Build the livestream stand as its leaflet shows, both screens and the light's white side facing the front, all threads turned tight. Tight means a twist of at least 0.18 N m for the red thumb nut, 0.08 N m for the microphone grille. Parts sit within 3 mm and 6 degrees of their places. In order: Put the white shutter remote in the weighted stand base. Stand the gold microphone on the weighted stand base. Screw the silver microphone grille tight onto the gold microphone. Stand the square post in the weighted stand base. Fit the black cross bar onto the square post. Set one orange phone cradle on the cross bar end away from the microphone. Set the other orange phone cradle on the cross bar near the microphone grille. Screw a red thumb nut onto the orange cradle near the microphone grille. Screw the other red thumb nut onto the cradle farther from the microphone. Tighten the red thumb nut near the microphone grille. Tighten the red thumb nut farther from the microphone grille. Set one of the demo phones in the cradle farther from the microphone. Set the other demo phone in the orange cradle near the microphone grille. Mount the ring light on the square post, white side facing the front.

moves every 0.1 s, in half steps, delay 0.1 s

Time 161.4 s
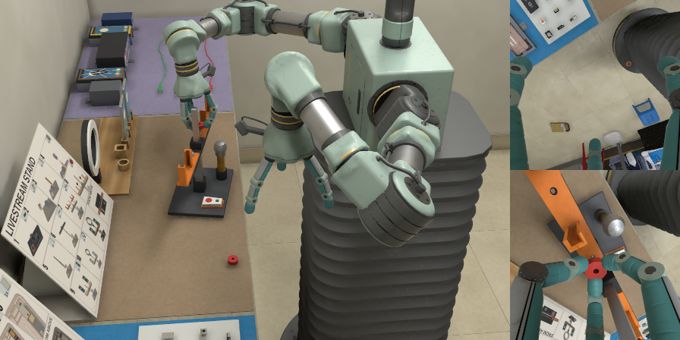C536 R460741643514599491544486411018t500483644i516508645m487508645e492692705 L512692507500600500492500600142t500582647i571459647m429459647e553664458

R503514500
R503510500t501525485i463481468
hold
hold
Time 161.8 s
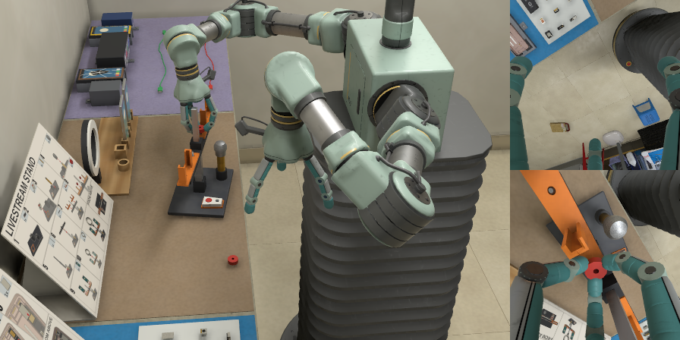C536 R460744642514599491544486411018t500483644i516508645m487508645e492693705 L512692507500600500492500600142t500582647i571459647m429459647e553664458

hold
R503498500500510500500
R503498500500518500500
R504498502500526500500
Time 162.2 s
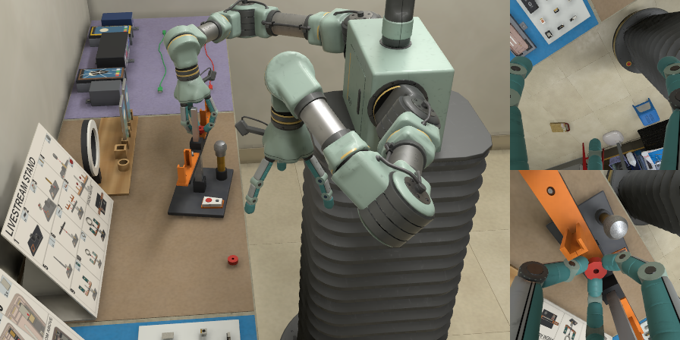C536 R460744642513599491540486410018t500483644i516508645m487508645e492694705 L512692507500600500492500600142t500582647i571459647m429459647e553664458

R502498503500528500500t501520490i469485478m526487482
R501498502500522500500t500507497i488494494m510495495
Rt500499500i501500500m499500500
Rt500498500i501501500m499501500
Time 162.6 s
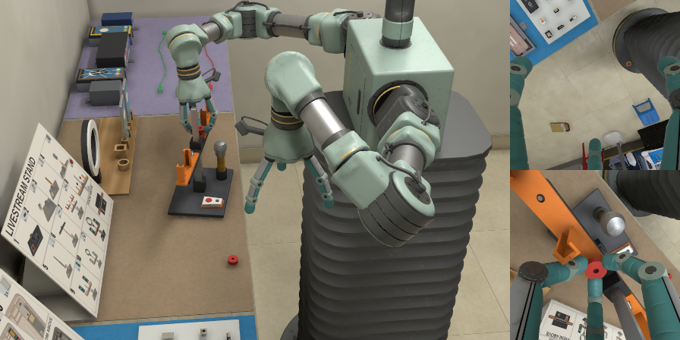C536 R460743643512599489529486405021t500482645i518508646m486509645e493695706 L512692507500600500492500600142t500582647i571459647m429459647e553664458

Rt500498500i501501500m498501500
hold
hold
Ri500501499
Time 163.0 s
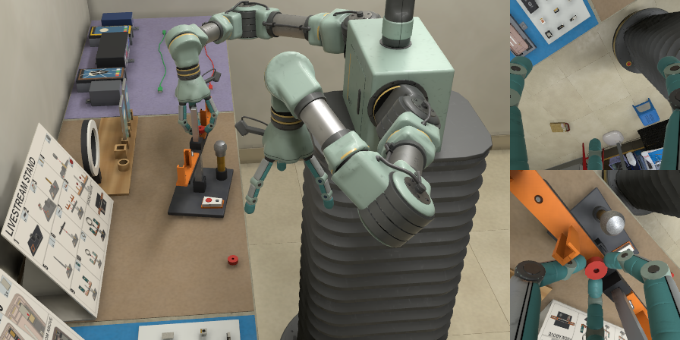C536 R460744642512599489528486405025t500480645i519509646m484510645e493695706 L512692507500600500492500600142t500582647i571459647m429459647e553664458

Rt500497500i503502499m497502500
R501500504498494497500t500494501i505504500m494503501
R497502510498488494500t500494501m494503501
R494504512497484492500t500494501i505504501m493504501
R491506511497482492500t500495501m494503501
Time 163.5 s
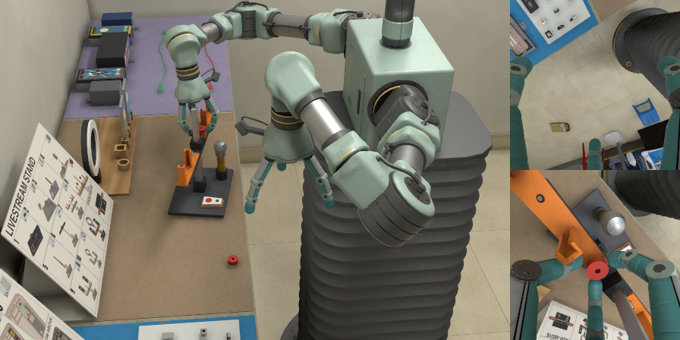C536 R459744643514598489531485406036t500474646i523513646m479512646e493694706 L512692507500600500492500600142t500582647i571459647m429459647e553664458

R488506511497482492500t500493501i505503501m494504501
R488506511499482491500t500494501m496502500
R488508511499482491500t500492501i505503500m495503500
R489506508499484491500t500496500
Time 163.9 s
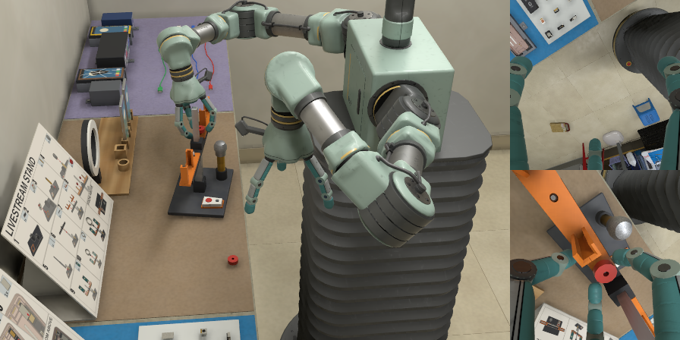C536 R457745645520597490540482410049t500467647i528516647m473516647e491693704 L512692507500600500492500600142t500582647i571459647m429459647e553664458

R492504506498488494500m497502500
Ri501501500
hold
hold
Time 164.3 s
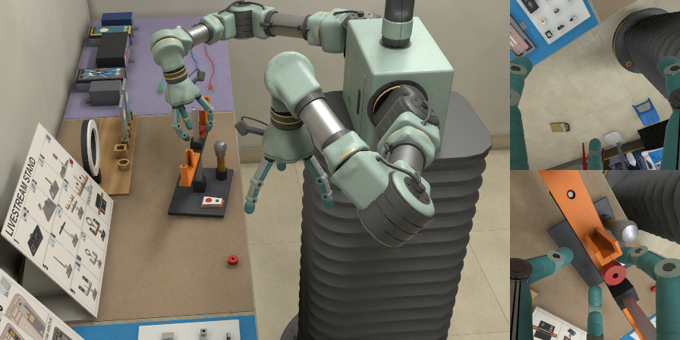C536 R456746645524596490545480413056t500464647i531517647m469518647e490693703 L512692507500600500492500600142t500582647i571459647m429459647e553664458

hold
R494498495
R486496488
R483496480
R487496478
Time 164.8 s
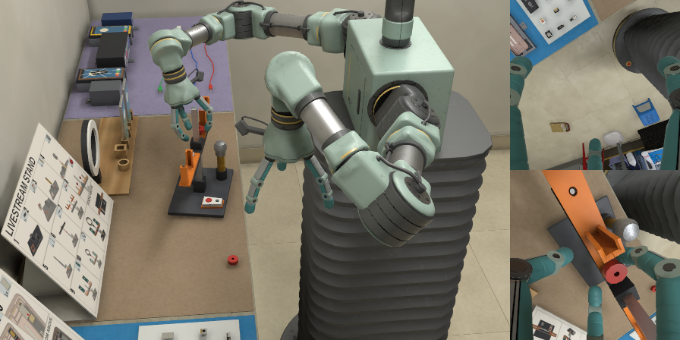C536 R454746644524596490545480413057t500464647i532517647m469518647e489692701 L512692507500600500492500600142t500582647i571459647m429459647e553664458

R489498478
R491498477501500502500i496502500
R487498482i493502499
R482498486i491501499
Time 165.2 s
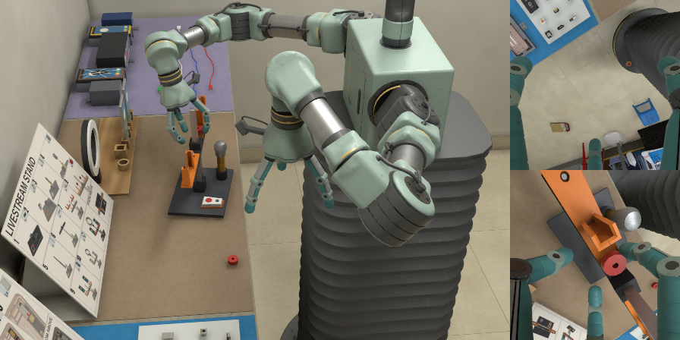C536 R453746641525597491545480413060t500464647i537518648m469518647e487692697 L512692507500600500492500600142t500582647i571459647m429459647e553664458

R478498493i490500498
R476498500i490498498
R476498507i490495498
R480496514i491494498
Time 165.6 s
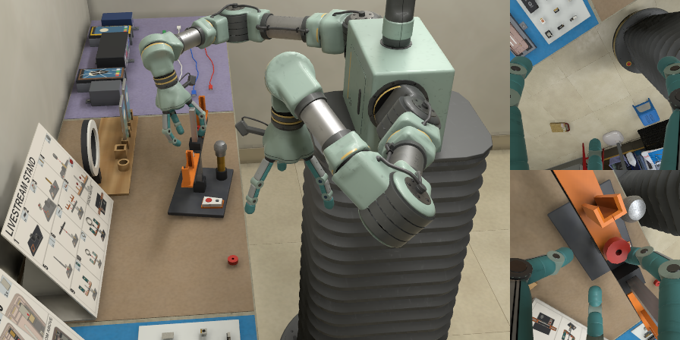C536 R449746639524597491545481413058t500464647i531523647m469518647e485692694 L512692506500600500492500600142t500582647i571459647m429459647e553664458

R491496519i496496499
R501496522i500497500
R509498523
R516498523i504498501
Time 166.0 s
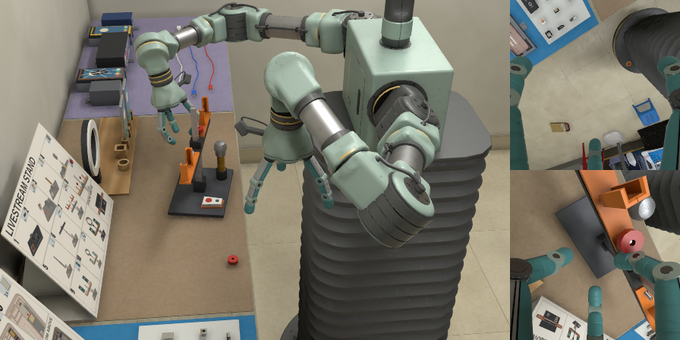C536 R447746642524597491545481413053t500464647i525518645m469518647e486691696 L512692507500600500492500600142t500582647i571459647m429459647e553664458

R519500521i505499501
R523500518i507499501
R526500513i510500502
R530500508i513501503
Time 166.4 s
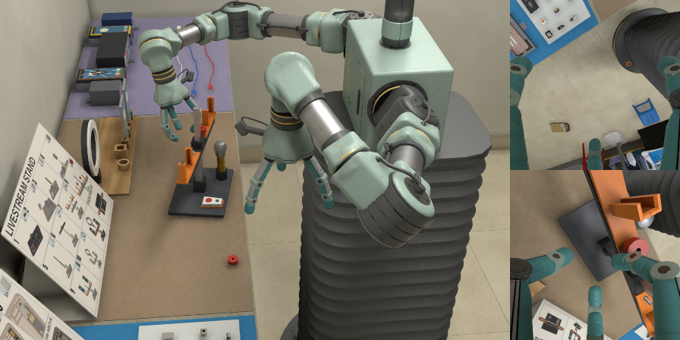C536 R449746645524597491545481413050t500464647i521515644m469518647e488691699 L512692506500600500492500600142t500582647i571459647m429459647e553664458

R533502501i516503503
R532502497i517507504
R523502491i518511504
R512500486i515511503
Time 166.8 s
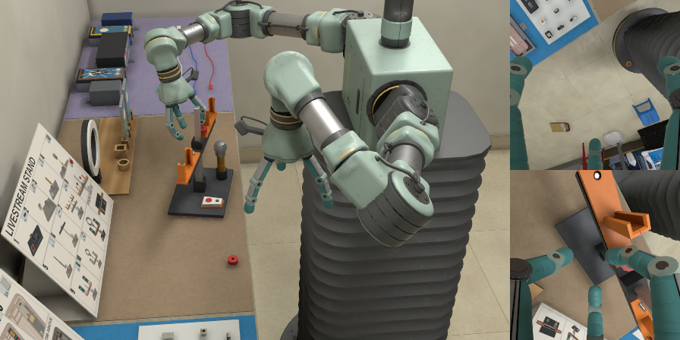C536 R453746645524597491545480413056t500464647i533513646m469518647e489692701 L512692507500600500492500600142t500582647i571459647m429459647e553664458

R499498481i500505500
R493498480i493501499 L500498500
R492498479i491499499
R492498481i493498499
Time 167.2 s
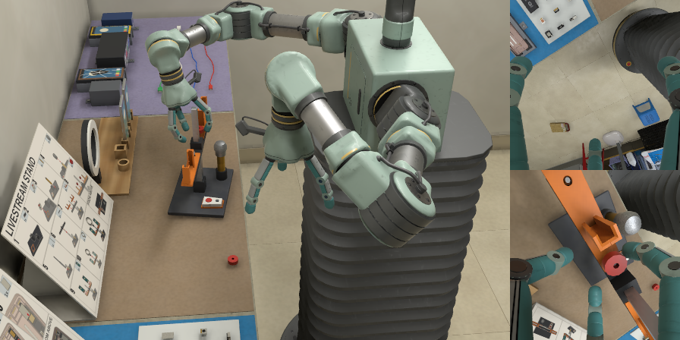C536 R453746642524597491545481413061t500464647i537520647m469518647e488692699 L512692507500600500492500600142t500582647i571459647m429459647e553664458

R488498484i493498499
R485498489i492497499
R479498495
R476498500i491496498
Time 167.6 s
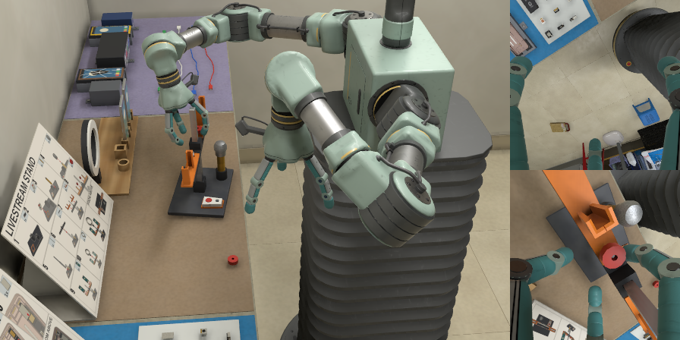C536 R451746640524597491545481413060t500464647i535521647m469518647e486692696 L512692507500600500492500600142t500582647i571459647m429459647e553664458

R476498507i491494498
R480496514i492492498
R491496519
R502498523
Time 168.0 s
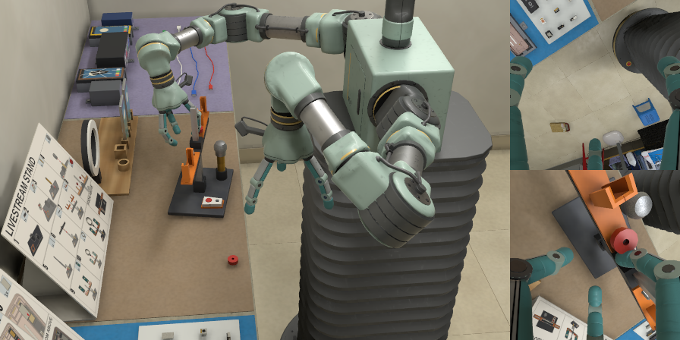C536 R447746640524597491545481413054t500464647i526518646m469518647e485691694 L512692506500600500492500600142t500582647i571459647m429459647e553664458

R510498525i501496500
R516500523i503497500
R519498521i504500501
R523500518i507501502
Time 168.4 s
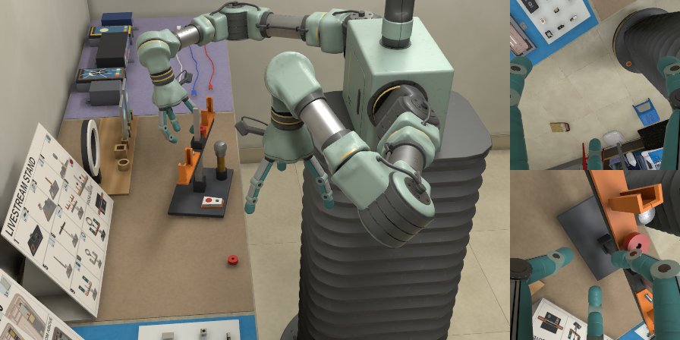C536 R448746643524597491545481413051t500464647i523515645m469518647e487691697 L512692507500600500492500600142t500582647i571459647m429459647e553664458

R526500513i510502502
R530500508i512504503
R531500502i514506503
R533500498i515509504
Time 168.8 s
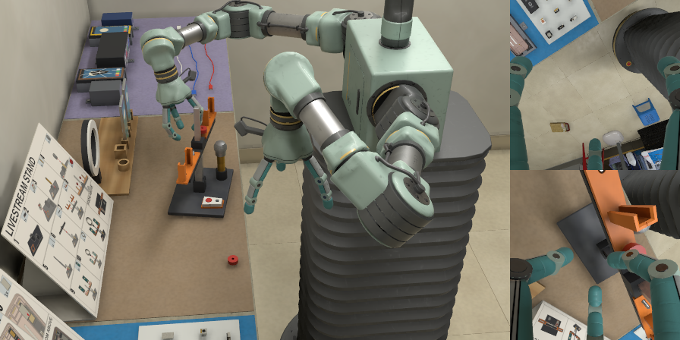C536 R451746646524597491545481413049t500464647i523509644m469518647e488691700 L512692507500600500492500600142t500582647i571459647m429459647e553664458

R535502497i516512504
R532500500i513511502
Ri501504500
R510498503i494500499
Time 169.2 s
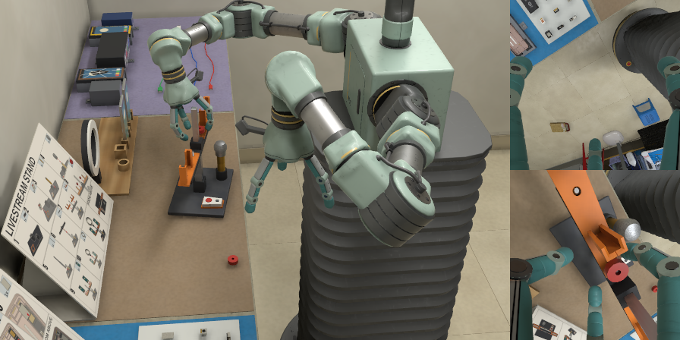C536 R456746645524597491545481413062t500464647i539520648m469518647e490692703 L513692507500600500492500600142t500582647i571459647m429459647e553664458

Ri492498499
hold
hold
hold
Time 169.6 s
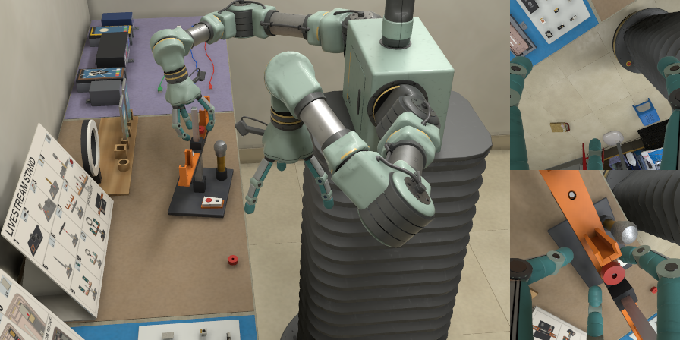C536 R456746646524597491545481413057t500464647i532519647m469518647e490692703 L512692507500600500492500600142t500582647i571459647m429459647e553664458

R493498493
R484498487
R481498479
R484498477
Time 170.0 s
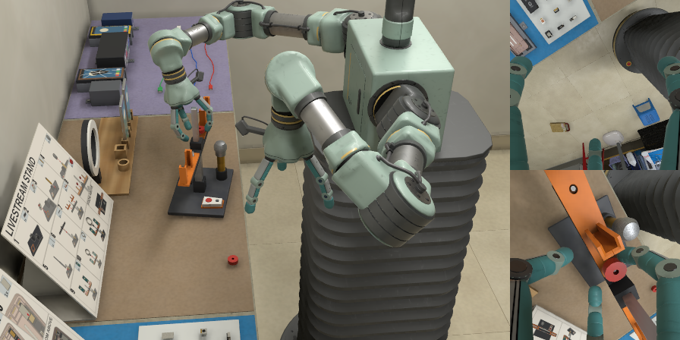C536 R454746644524597491545481413057t500464647i532518647m469518647e489692701 L512692507500600500492500600142t500582647i571459647m429459647e553664458

R489498478
R491496480i496501500
R487496482i493501499
R484498487i492500499
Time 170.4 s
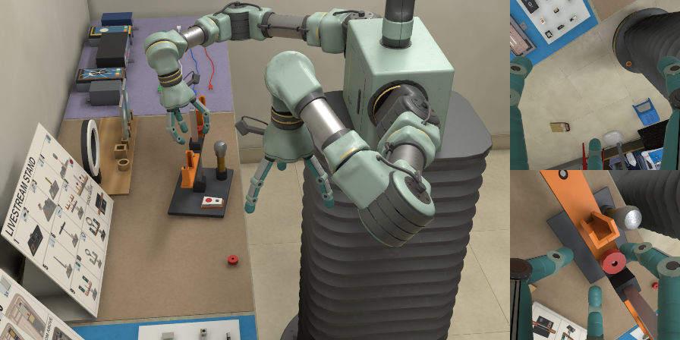C536 R453746641524597491545480413060t500464647i537519648m469518647e487692697 L512692507500600500492500600142t500582647i571459647m429459647e553664458

R478498493i490499499
R476498500i490497498
R476496507i490495498
R480496514i491493498
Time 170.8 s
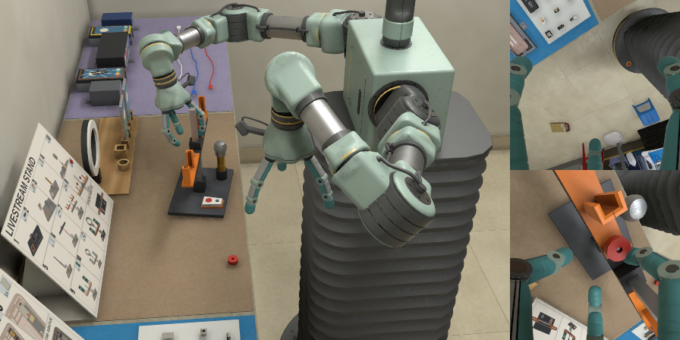C536 R449746639524597491545481413056t500464647i529521646m469518647e485691695 L512692506500600500492500600142t500582647i571459647m429459647e553664458

R491496519i496495499
R501498522i499496499
R509498523i501497500
R516500523i504497500
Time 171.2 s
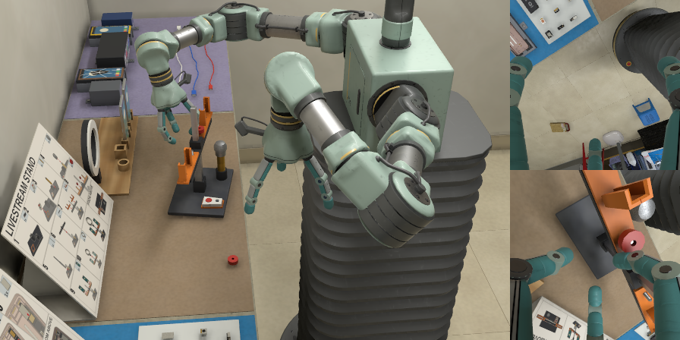C536 R447746642524597491545481413052t500464647i525516645m469518647e486690696 L512692506500600500492500600142t500582647i571459647m429459647e553664458

R519498521i505500501
R522500517i507501502
R526500513i510502502
R530500508i513503503
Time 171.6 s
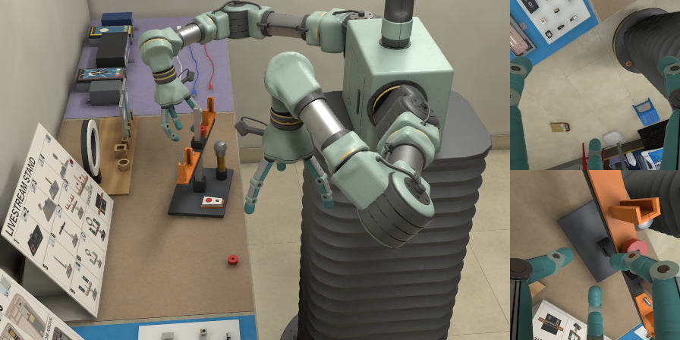C536 R449746645524597491545481413050t500464647i521514644m469518647e488690699 L512692506500600500492500600142t500582647i571459647m429459647e553664458

R534500503i515505503
R532502497i517508504
R523502491i517511504
R511500485i514514504
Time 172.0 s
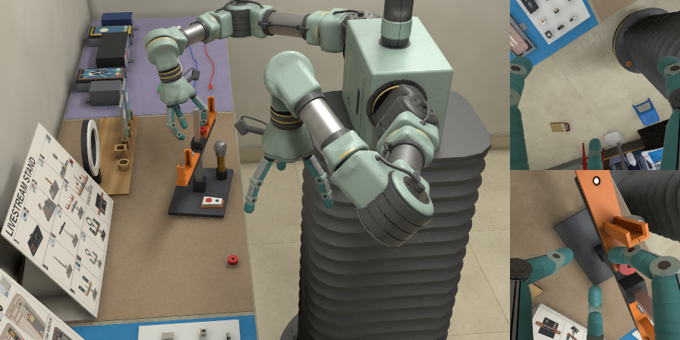C536 R454746645524597491545480413058t500464647i535516647m469518647e489691701 L512692507500600500492500600142t500582647i571459647m429459647e553664458

R499498481i503506501
R493498480i494500499
R492498479i492497499
R492498481i492497499
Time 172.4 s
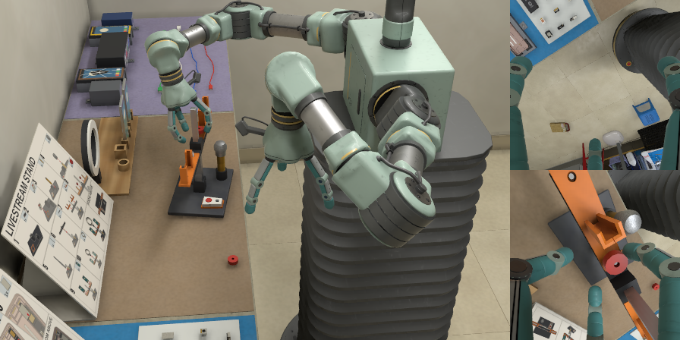C536 R453746642524597491545481413061t500464647i537520648m469518647e488692699 L512692506500600500492500600142t500582647i571459647m429459647e553664458

R488498484i493497499
R486498490i493497498
R479498495i492496498
R476496500i491495498
